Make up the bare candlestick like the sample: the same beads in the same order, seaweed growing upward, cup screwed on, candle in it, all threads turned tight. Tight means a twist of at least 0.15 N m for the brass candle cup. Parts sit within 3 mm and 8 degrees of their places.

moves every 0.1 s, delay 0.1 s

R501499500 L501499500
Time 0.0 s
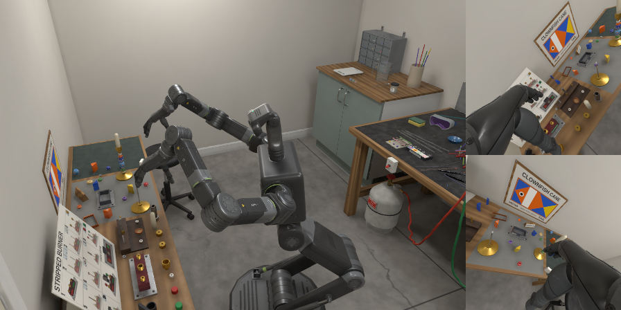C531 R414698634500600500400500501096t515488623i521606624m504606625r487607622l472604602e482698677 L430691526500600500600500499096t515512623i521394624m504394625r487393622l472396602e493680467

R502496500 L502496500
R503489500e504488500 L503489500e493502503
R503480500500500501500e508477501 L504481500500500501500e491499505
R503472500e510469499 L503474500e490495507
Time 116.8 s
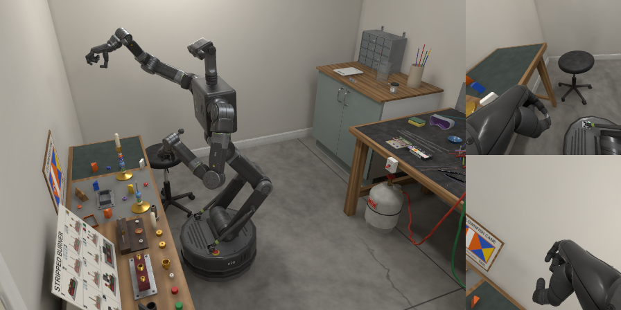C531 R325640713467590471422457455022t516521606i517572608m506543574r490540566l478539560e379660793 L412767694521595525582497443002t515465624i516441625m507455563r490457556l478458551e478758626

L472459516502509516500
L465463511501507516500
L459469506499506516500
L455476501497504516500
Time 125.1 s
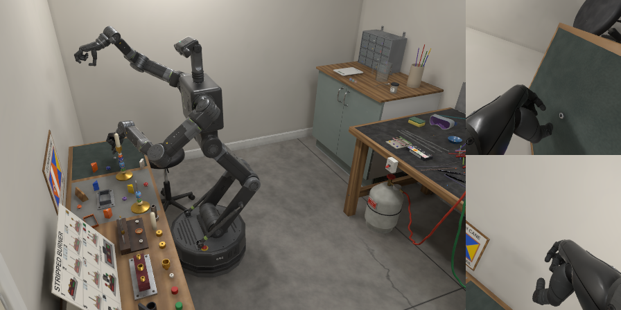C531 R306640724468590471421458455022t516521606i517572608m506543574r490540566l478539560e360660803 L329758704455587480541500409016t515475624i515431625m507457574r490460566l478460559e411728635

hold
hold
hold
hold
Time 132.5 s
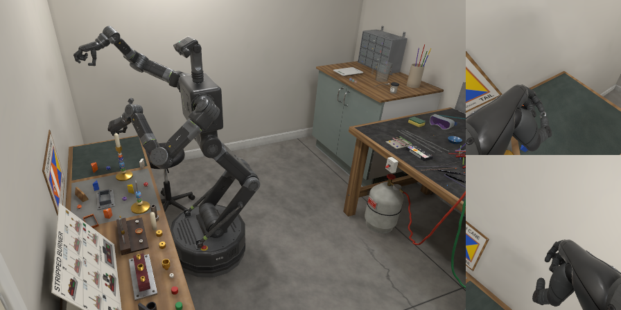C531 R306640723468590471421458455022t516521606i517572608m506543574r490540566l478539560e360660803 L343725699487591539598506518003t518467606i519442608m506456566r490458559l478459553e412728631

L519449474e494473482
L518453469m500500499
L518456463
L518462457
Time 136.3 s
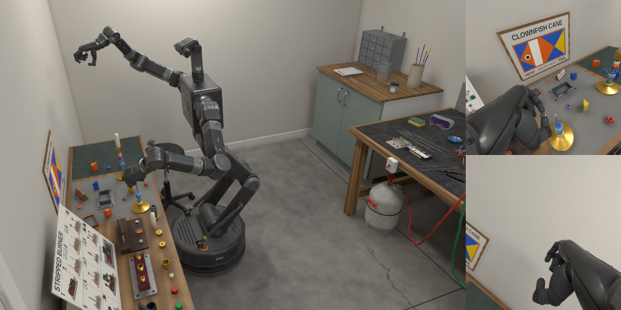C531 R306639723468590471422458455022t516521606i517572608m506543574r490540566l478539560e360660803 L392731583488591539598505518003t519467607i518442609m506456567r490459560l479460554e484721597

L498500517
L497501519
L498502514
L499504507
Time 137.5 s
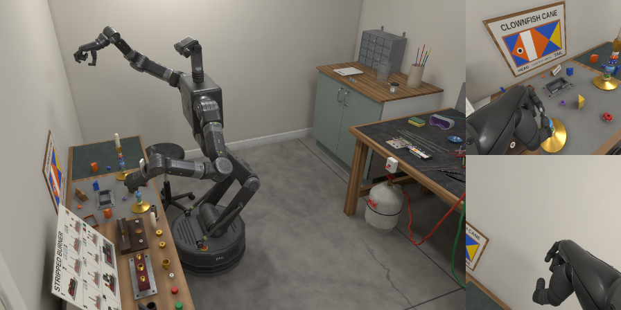C531 R307639723468590471422458455022t516521606i517572608m506543574r490540566l478539560e360660803 L391744589488591539598505517003t519467607i518442609m506456567r490459560l479460554e487727601

L501516501
L500508501
L500503501
hold
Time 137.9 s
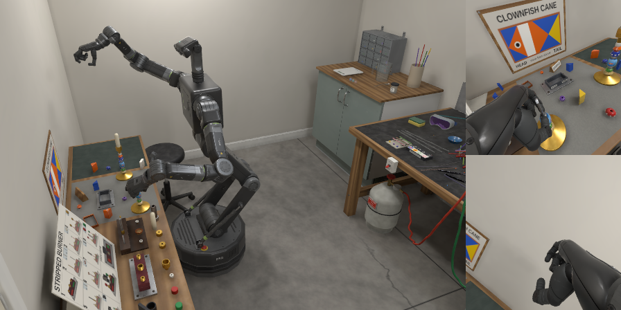C531 R306639723468590471422458455022t516521606i517572608m506543574r490540566l478539560e360660803 L391750589488591539598505518003t519467606i518442609m506456567r490459560l479460554e487730603

hold
Lt500499499i500502499
L500499501500499501500t500501500i500501500
Li500499500
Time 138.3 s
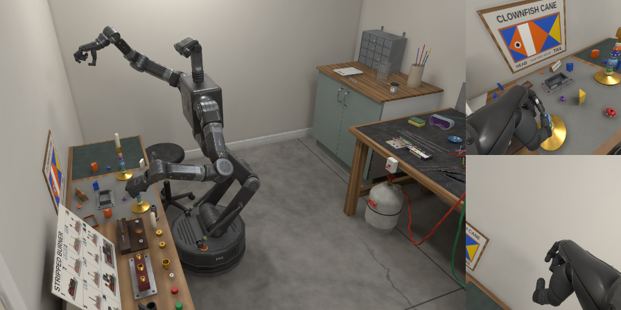C531 R306639723468590471422458455022t516521606i517572608m506543574r490540566l478539560e360660803 L391750589488591539598505518003t519467606i518442609m506456567r490459560l479460554e487730603

L501498499500500500500t500502500i500498500
L502495491t500503500i500497499
L502491484t500503500i500497500
L493485490t499508500i499491499m500500502r500500502l500500502
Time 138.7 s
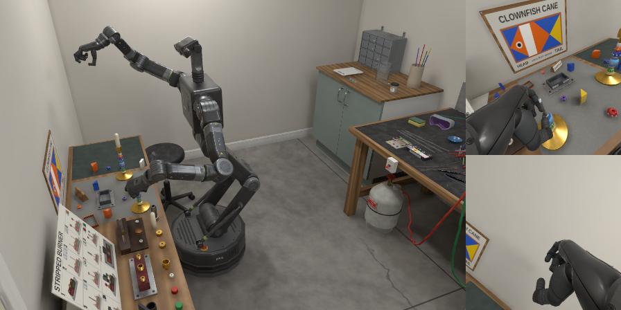C531 R306639723468590471422458455022t516521606i517572608m506543574r490540566l478539560e360660803 L391749587488591539598505518007t519470606i518440608m506456568r490459560l479460554e487730603

L482481503500499500500t498510500i498488499m500501504r500501504l500501503
L470477520500498500500t498506500m500501505r500501504l500501504
L463476531500497500500i499496500m500500504r500501503
L459475538500496501500r500500502e468502498
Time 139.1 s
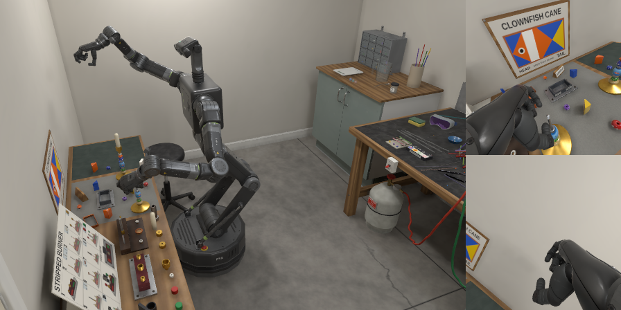C531 R307639723468590472422458455022t516521606i517572608m506543574r490540566l478539560e360660803 L383742589488591539598505519021t516479606i517428607m506457572r490460564l479461558e482727600

L459476539l500500501e463503500
L459476539500497500500t502500500m500500501e460502501
L460476539500496500500r500500501e457500502
L460477539500496500500
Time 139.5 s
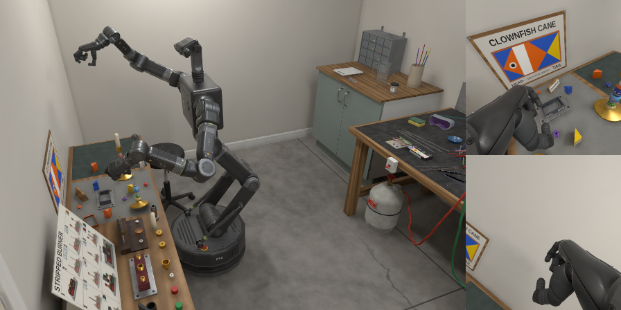C531 R306639723468590471422458455022t516521606i517572608m506543574r490540566l478539560e360660803 L367733603486591539597505523021t516478606i517428608m506456574r490460565l478461559e467727599

L461477539500496501500
L461478539499496501500
L462479540499496501500
L462479541500496500500
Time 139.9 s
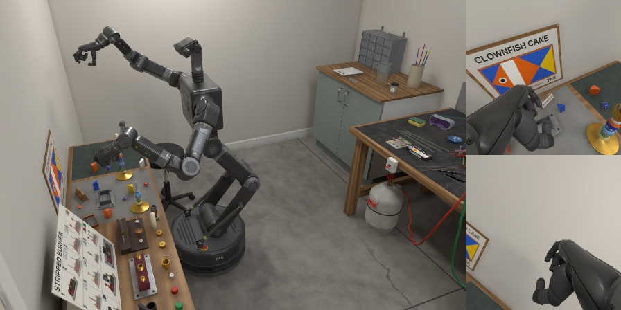C531 R306640723468590471421458455022t516521606i517572608m506543574r490540566l478539560e360660803 L351725619484591537596505529021t517478606i517428608m506456574r490460566l478461559e449727602

L462479541500496500500
L462480541500495500500
L463482542500495501500
L465483544500494501500
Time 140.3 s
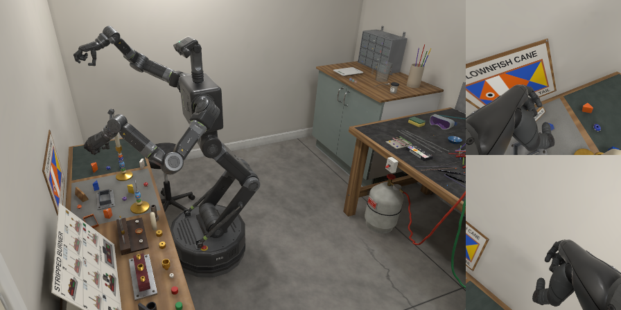C531 R306640723468590471421458455022t516521606i517572608m506543574r490540566l478539560e360660803 L336717635482591536594505534021t517478606i517428608m506456574r490460566l478461559e430723609

L466484545500494501500
L466486546500493500500
L467490547500492500500
L470494550500491501500
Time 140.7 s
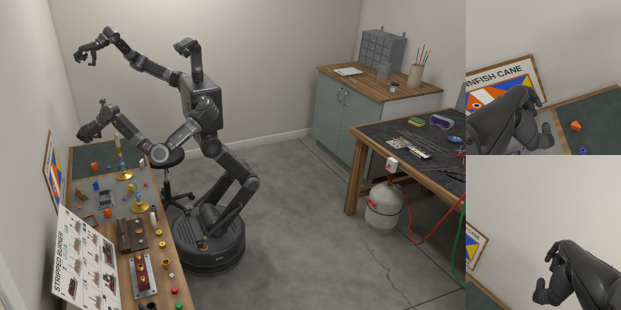C531 R306639723468590471421458455022t516521606i517572608m506543574r490540566l478539560e360660803 L322712652479591535591505542021t517478606i517428608m506456574r490460566l478461559e414719621

L475500551500489501500e473486530
L484512550500487501500e480492528
L493524546499485501500e487504528
L507538537500484500500e498521526
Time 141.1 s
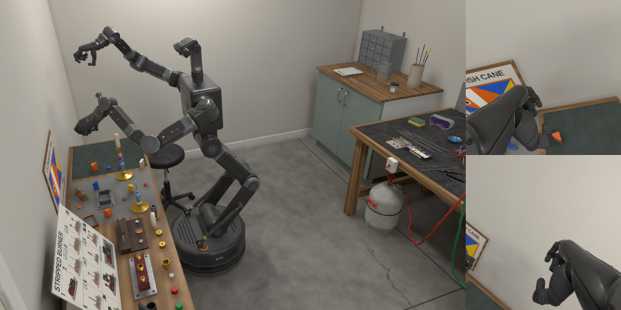C531 R306639724468590471421458455022t516521606i517572608m506543574r490540566l478539560e360660803 L312716674473591530581505558021t517478606i517428608m506456574r490460566l478461559e402715636

L518546524500484500500e508530518
L525551511500485500500e516535509
L527551503500487500500e521535503
L527552496500487500500e524534500
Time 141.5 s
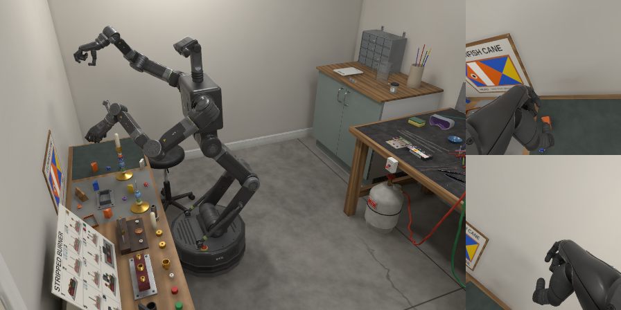C531 R306640723468590471421458455022t516521606i517572608m506543574r490540566l478539560e360660803 L320735681467591524568506573021t517478606i517428608m506456574r490460566l478461559e408728641

L526551492500488500500e525531499
L523552489500488500500e525528498
L519549488500489500500e524523499
L513538488500491500500e518517500
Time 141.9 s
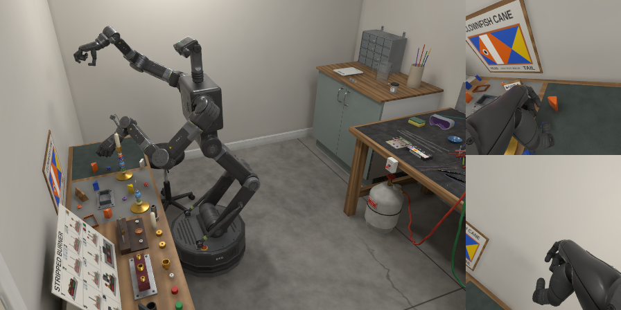C531 R306639723468590471421458455022t516521606i517572608m506543574r490540566l478539560e360660803 L329755677463591518555506583021t517478606i517428608m506456574r490460566l478461559e417739640

L509527490500493500500e512511501
L505514494
L502505498
hold
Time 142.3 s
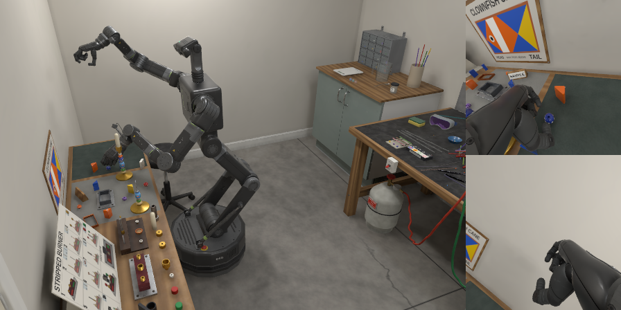C531 R306639723468590471421458455022t516521606i517572608m506543574r490540566l478539560e360660803 L331762674462591516550506587021t517478606i517428608m506456574r490460566l478461559e421742640

hold
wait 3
L502499498
hold
L502499498
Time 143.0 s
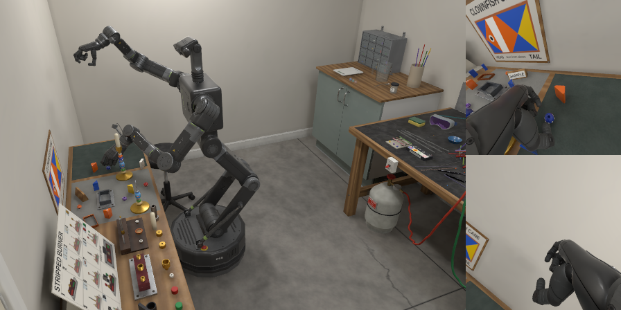C531 R306640723468590471421458455022t516521606i517572608m506543574r490540566l478539560e360660803 L331763674462591516550506587021t517478606i517428608m506456574r490460566l478461559e421742640

hold
hold
L496506499t499499500i500502500
L492513499t500496499i501504499m500500498r500500498l501500498
L492520500t500499500i500501500m499500500r499500500l501500500
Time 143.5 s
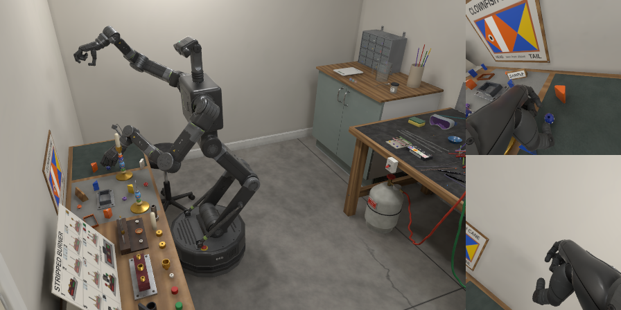C531 R306639723468590471422458455022t516521606i517572608m506543574r490540566l478539560e360660803 L329765674462591516550506587019t517477606i517430607m506456574r490460566l479461559e421742641

L496521500t500497499i500503499m500500498r500500498l500500499
L499519500t500501501i500499501m500500501r500500501l500500501
L501514500i500499500
L501507500
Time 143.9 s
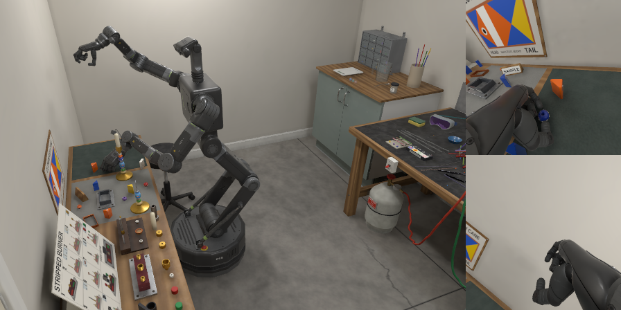C531 R306640723468590471421458455022t516521606i517572608m506543574r490540566l478539560e360660803 L328772674462591516550506586017t517476606i517431608m506456573r490460565l479461559e422744642

hold
hold
hold
Lt500498500i500502500
L501501499t500496500i500505500
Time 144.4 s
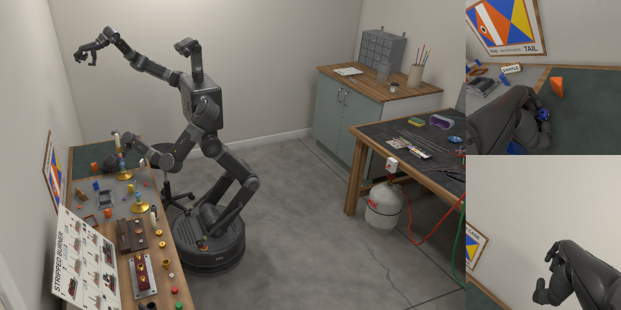C531 R306640723468590471421458455022t516521606i517572608m506543574r490540566l478539560e360660803 L328773674462591516550505586018t517476606i517430607m506456574r490460566l479461559e422744642

hold
Lt500497501i500505501
Lt500498501i500505500
Lt500498501i501505500
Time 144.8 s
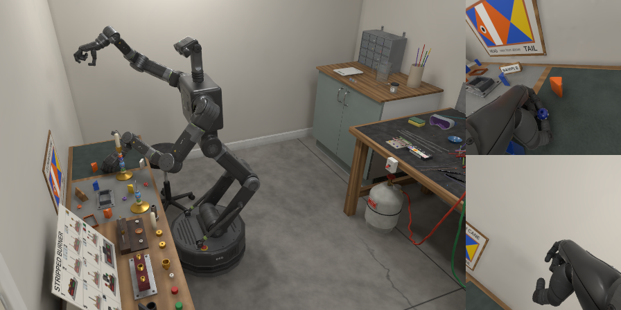C531 R306640724468590471421458455022t516521606i517572608m506543574r490540566l478539560e360660803 L328773674462591516550505586012t517472606i517435608m506456574r490460566l479461559e422744642

Lt499501500i500501499
Lt499500499i500502498m500500499r500500499l500500499
L501499499t500498499i501503498m500500497r500500497l500500497
L501491499l501500497
